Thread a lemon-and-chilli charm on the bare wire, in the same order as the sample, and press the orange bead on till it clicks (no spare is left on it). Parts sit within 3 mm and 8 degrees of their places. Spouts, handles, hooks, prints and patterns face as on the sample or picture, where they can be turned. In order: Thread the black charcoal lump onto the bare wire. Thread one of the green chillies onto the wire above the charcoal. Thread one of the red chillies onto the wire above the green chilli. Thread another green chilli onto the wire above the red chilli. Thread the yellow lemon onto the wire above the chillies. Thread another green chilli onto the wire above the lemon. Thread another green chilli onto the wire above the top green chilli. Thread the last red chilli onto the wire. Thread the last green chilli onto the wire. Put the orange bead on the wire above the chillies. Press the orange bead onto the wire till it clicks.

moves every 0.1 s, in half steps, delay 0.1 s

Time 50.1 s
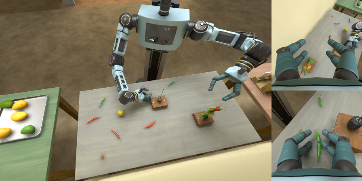C559 R522708367569557545554500416025t519479631i519521632m481521631r481479631e464670416 L595625322444564448432500573055t519535631i519464631m481465631r481535631e663623409

hold
R504504500500492500500t500506500i500494500m500495500r500505500
R508504499500486500500
R510504498t500506500i500494500
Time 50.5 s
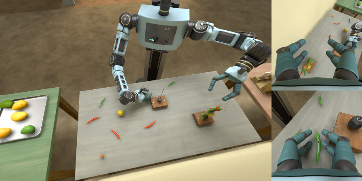C559 R522708367567557548558500419016t519484631i519516632m481517631r481480632e466669414 L595625322444564448432500573055t519535631i519464631m481465631r481535631e663623409

Rt500506499i500494499m500495500r500506499
Rt500506499i500494499m500495500r500506499
R501504504t500506500i500494500r500506500
R502504506i500495500m500495500r500505500
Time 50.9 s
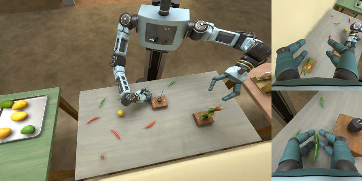C559 R523708366566557549559500419003t519491631i519510631m481513631r481485631e467668413 L595625322444564448432500573055t519535631i519464631m481465631r481535631e663623409

R502504506500498500500t500504500i500495500m500495500r500505500
R502504506t500504500i500495500m500499500r500501500
Rt500502499i500497498m500496498r500505498
R502504506t500505497i500493496m500491496r500509496
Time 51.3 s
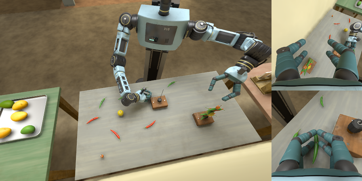C559 R523708367566557549560500420000t519494631i519507631m481512631r481486631e468668413 L595625322444564448432500573055t519535631i519464631m481465631r481535631e663623409

R502502506t500504498m500492497
R500488506500506500500t500502499i500497498m500495498r500505498
R500470506500512500500i500497499
R499438507499520498500
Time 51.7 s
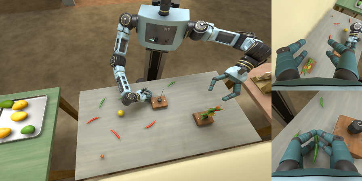C559 R524706367567557547557500418000t519494631i519507630m481512631r481487631e466669415 L595625322444564448432500573055t519535631i519464631m481465631r481535631e663623409

R497414510499528498500
R495394515499532498500e446508537
R496384517502534499500
R497378514501530497500
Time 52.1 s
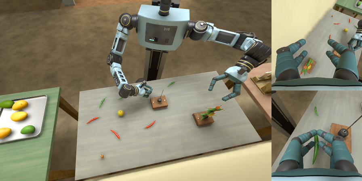C559 R524686369575558532540500408000t519494631i519507631m481512631r481487631e458671421 L595625322444564448432500573055t519535631i519464631m481465631r481535631e663623409

R499376507501526497500
R499376496501522497500
R500378485502518499500
R501388471502518499500
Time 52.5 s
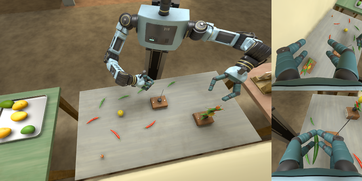C559 R523667368579557523528500404000t519494631i519507631m481512631r481487631e454668420 L595625322444564448432500573055t519535631i519464631m481465631r481535631e663623409

R503402460501516497500
R502434456499516498500
R501464459499514498500
R500488474
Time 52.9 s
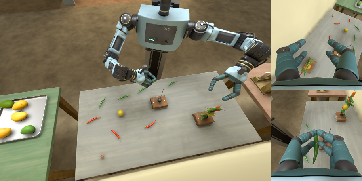C559 R524654359581557515518500402000t519494631i519507631m481512631r481487631e455661413 L595625322444564448432500573055t519535631i519464631m481465631r481535631e663623409

R499498487500506500500
hold
hold
hold
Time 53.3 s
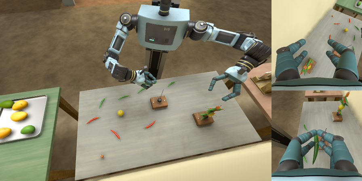C559 R524654358581557514517500401000t519494631i519507631m481512631r481487631e456661412 L595625322444564448432500573055t519535631i519464631m481465631r481535631e663623409

R520498496
R542496487
R568496477
R581498471
R578500473
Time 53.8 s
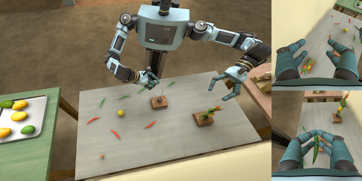C559 R532653355581557514517501401000t519494631i519507631m481512631r481487631e462659408 L595625322444564448432500573055t519535631i519464631m481465631r481535631e663623409

R563506479
R540514488
R524520495
R510524498
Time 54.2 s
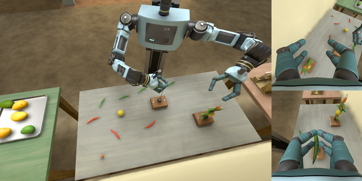C559 R542654351581557514517501401000t519494631i519507631m481512631r481487631e468657405 L595625322444564448432500573055t519535631i519464631m481465631r481535631e663623409

R504526500
R501526502
R499524503
hold
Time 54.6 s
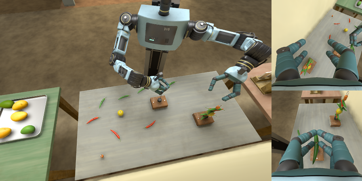C559 R543658351581557514517500401000t519494631i519507631m481512631r481487631e468659406 L595625322444564448432500573055t519535631i519464631m481465631r481535631e663623409

hold
hold
hold
R499510503
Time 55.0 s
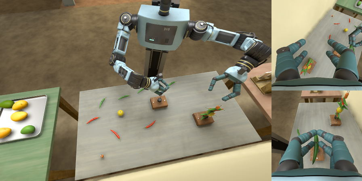C559 R543660351581557514517500401000t519494631i519507631m481512631r481487631e468660406 L595625322444564448432500573055t519535631i519464631m481465631r481535631e663623409

R499516503
R499516503
hold
hold
